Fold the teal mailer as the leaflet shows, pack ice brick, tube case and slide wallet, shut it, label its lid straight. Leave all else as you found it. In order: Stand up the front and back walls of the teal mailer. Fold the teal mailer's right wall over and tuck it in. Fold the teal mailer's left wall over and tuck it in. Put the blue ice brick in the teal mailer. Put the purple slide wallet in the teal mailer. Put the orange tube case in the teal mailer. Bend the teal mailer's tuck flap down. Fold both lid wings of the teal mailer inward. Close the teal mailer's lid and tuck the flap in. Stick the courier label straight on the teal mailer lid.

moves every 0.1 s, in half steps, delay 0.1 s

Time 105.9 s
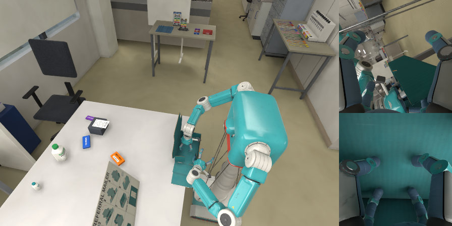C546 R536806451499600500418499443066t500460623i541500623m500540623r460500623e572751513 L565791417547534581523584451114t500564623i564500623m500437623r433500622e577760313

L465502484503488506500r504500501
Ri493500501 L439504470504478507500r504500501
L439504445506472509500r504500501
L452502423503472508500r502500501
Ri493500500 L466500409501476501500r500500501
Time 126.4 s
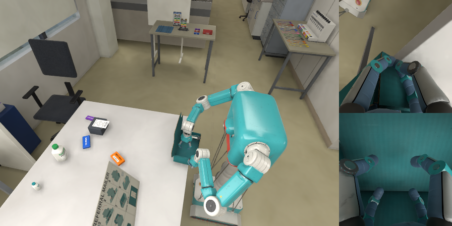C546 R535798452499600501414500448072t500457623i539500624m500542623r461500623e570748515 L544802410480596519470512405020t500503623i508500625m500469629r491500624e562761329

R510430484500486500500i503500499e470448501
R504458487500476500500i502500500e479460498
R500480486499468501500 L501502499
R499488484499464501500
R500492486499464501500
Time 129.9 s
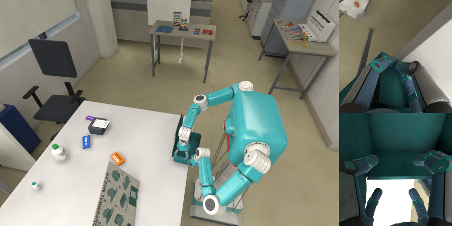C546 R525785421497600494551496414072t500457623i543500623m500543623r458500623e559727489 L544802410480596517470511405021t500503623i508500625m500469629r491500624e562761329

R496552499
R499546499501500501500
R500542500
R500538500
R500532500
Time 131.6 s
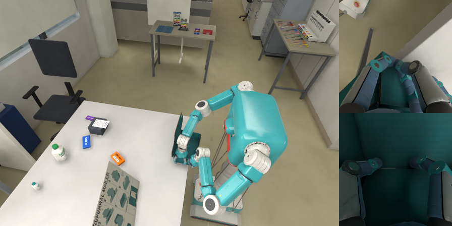C546 R524804421497600495551497414058t500465623i537500623m500536623r464500624e564736483 L543802410480596517470511405019t500503622i508500625m500470629r491500624e562761330

Rt500505500i495500500m500495500r506500500 Li492500496
Rt500505500i495500500m500495500r506500500 Lr506500497
Rt500505500i495500500m500496500r506500500
Rt500505500i495500500m500495500r506500500
Rt500505500i495500500m500496500r506500500 Lt500498498
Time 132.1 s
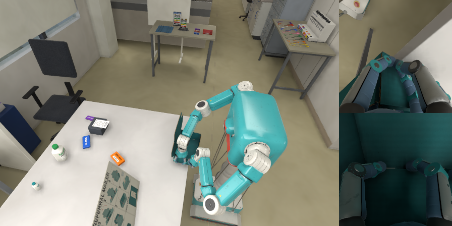C546 R524804421497600495551497414044t500472623i530500623m500529623r473500624e564736483 L544802410480596517470511405019t500503622i508500625m500470629r491500623e562761330

Rt500505500i495500500m500496500r501500499 Li493500496r505500497
R500498500t500505500i495500500m500495500r500500499 Lt500499498
Rt500501500i495500500m500499500
Rt500499500i495500500m500501500
Ri494500500
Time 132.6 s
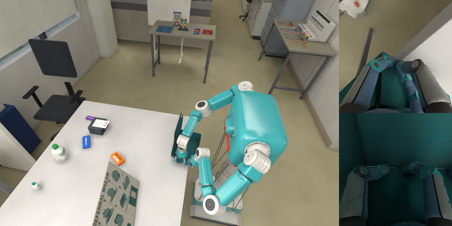C546 R524804421497600495551497414036t500477624i523500624m500526624r474500623e564736483 L543802410480596517470511405020t500504621i508500624m500470629r491500623e562761330

Rt500513495i484500493m500482493r516500494 Li494500497
Rt500524488i470500481m500468483r531500483
Rt500522488i470500480m500468482r531500482
Rt500516491i476500484r526500485
R501496499t500512492i480500486m500475483r520500487 Lt500499499
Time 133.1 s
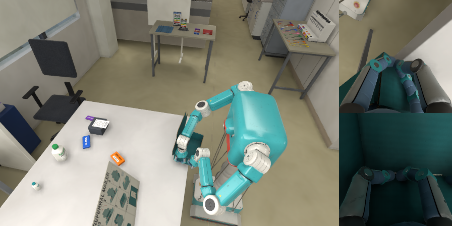C546 R524804421497600495551497414013t500489619i510500618m500516620r486500618e564736483 L543803410480597517470510405009t500504621i508500624m500481626r491500623e562761330

R500498497t500515490i477500483m500472480r524500484
Rt500517488i474500479m500469476r527500481 Li495500497
R500498497 Lr504500498
Rr527500480
R500496497
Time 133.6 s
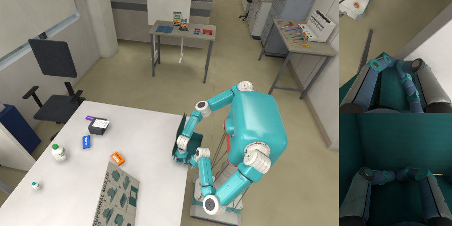C546 R524804420497600495551497414013t500490619i510500619m500516620r486500619e564736482 L543803410480597516470510405009t500504621i508500624m500481626r491500623e562761330

R500496497 Lt500499499
R500498494t500517487i473500478m500470477r527500479
hold
Li496500498
R501496496 Lt500499499
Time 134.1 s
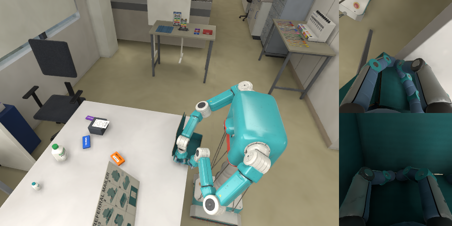C546 R524804420497600495552497415012t500490618i510500619m500516620r486500619e564736482 L543803410480597516470510405009t500504620i508500624m500481626r491500623e562761329

hold
R500496494
hold
hold
Re497492497
R500496494 Lt500500499
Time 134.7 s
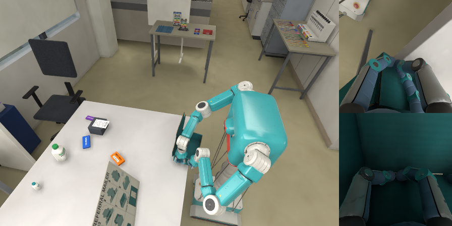C546 R524804419497600495552497415012t500490618i510500619m500515620r486500619e564735481 L543803410480597516471510405009t500504620i508500624m500482626r491500623e562761329

hold
hold
hold
hold
Lt500499500
hold
hold
hold
hold
hold
hold
hold
hold
hold
Li497500498
Lr503500498
hold
hold
hold
hold
hold
hold
hold
hold
Lr503500499
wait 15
Lt500500499
hold
hold
hold
hold
hold
hold
hold
hold
hold
hold
Lt500499500
hold
hold
hold
hold
hold
hold
hold
hold
hold
hold
hold
Lr504500499
hold
Lr504500498
hold
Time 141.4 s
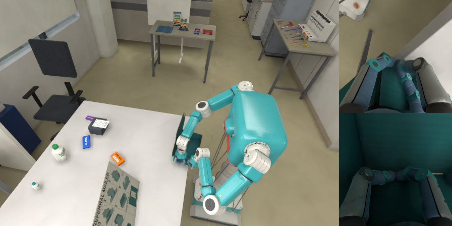C546 R523804419497600495552497415012t500490618i510500619m500515620r486500619e564734481 L543803410480597516471510405010t500505620i508500624m500482626r491500623e562761329

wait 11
Rt500513490i477500482m500474481r524500483
Rt500498499i495500495m500491494r506500495
Rt500478504i520500503m500515502r483500503
Rt500471505i529500505m500524504r474500505
Rt500472504i532500505m500528504r471500505
Rt500487501i518500502m500516502r484500502
Ri506500500m500506500r494500500
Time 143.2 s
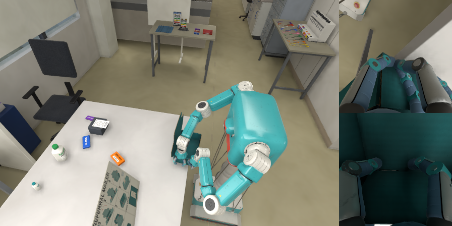C546 R523804419497600495551497414063t500461623i538500623m500537623r462500624e564734480 L543803410480597517471510405010t500505620i508500623m500482626r491500623e562761330

Rt500499500
hold
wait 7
R501488501
R501476501
R500462500e489478511
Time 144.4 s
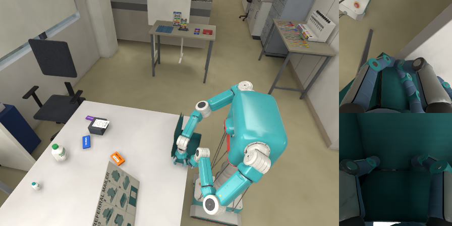C546 R523803419497600495551497414067t500460623i540500623m500540623r460500623e564734481 L543803410480597517471510405010t500505620i508500623m500482626r491500623e562761330

R501450499t500500499e486470511
R500444500497500500500
R503442500494500500500
R506444506493502501500
R510450513492504503500t500500501
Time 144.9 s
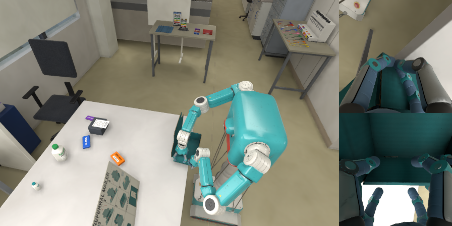C546 R523790419496600492551495414067t500460622i540500623m500540623r460500623e560728485 L544803410480597517471510405010t500505620i508500623m500482626r491500623e562761330

R514462526492504503500
R520476537490502501500
R518488533492502500500
hold
R503498503
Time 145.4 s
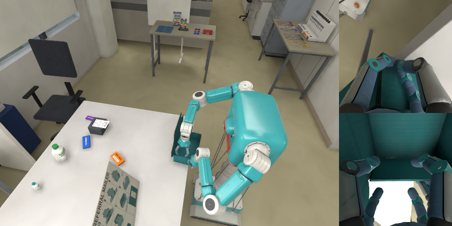C546 R527783426494599484548489413067t500460623i540500623m500540623r460500623e559727499 L544803410480597516471510405010t500505620i508500623m500482626r491500623e562761330

R501498499
hold
Lr503500499
hold
hold
Lt500500499r503500498
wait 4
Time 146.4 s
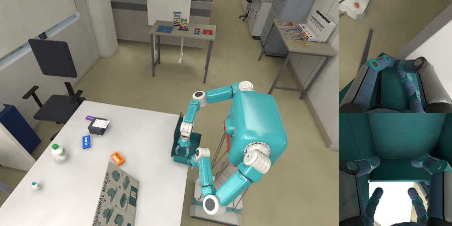C546 R527783426495599484548489413067t500460623i540500623m500540623r460500623e559727500 L544803410480597517471510405010t500505619i508500623m500482626r491500622e562761330

R501504501
R501512501500498500500
R501518501
R501518501501498501500 Li496500499
R500514500 Lr504500499
R500510500
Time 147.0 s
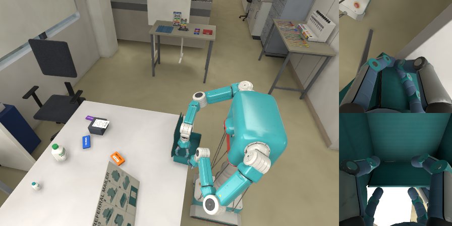C546 R527787426495599485549489414067t500460623i540500623m500540623r460500623e559729500 L544803410480597517471510405010t500505619i508500623m500482626r491500622e562761330

Lt500499500
R501506501500500500500 Lr504500498
Li496500498
hold
hold
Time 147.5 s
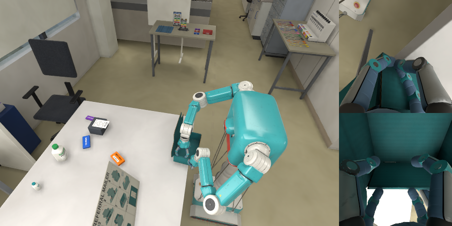C546 R527787426494598484550489414067t500460623i540500623m500540623r460500623e560730500 L544803410480597516471510405010t500505620i508500624m500482626r491500623e562761330

hold
Rm500499501
R503508500
R501516501
R503526503
R503534506
R503540506m500499502r500500501 L500496500500500500500
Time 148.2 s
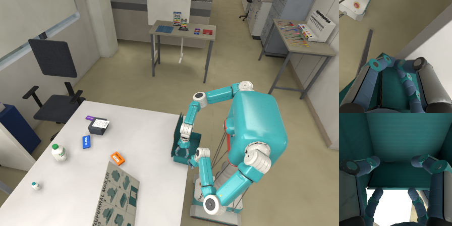C546 R527788426494598482550488414067t500460623i540500623m500540622r460500622e560730501 L544803410480597516471510405010t500505620i508500624m500481626r491500623e562761330

R503544506
R504546507m500499503r501500502
R499498499501500499500r500500502 L499498499
Rm500499504 Lr505500498
L499498499
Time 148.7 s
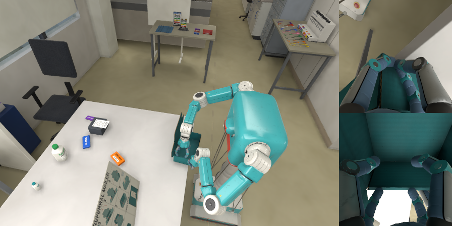C546 R526788426493597479550485415067t500460623i540500623m500540624r460500623e560732503 L543803410480597516471510405010t500505620i508500624m500481626r491500623e562761330

Rm500500501
Rm500501500
hold
Rm500502500
R501504501504500501500
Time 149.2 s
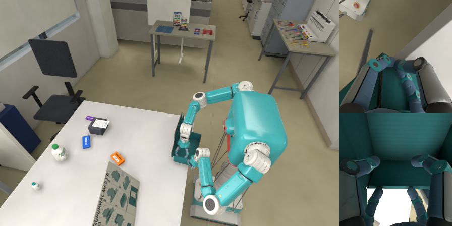C546 R526788426494598479550485415065t500460623i540500623m500539624r460500624e560731502 L543803410480597516471510405010t500505620i508500624m500481626r492500623e562761330

R503508503508500500500m500503500r500500499
R506510506513502499500
hold
R506512503507500499500 Li497500498
Rr501500500
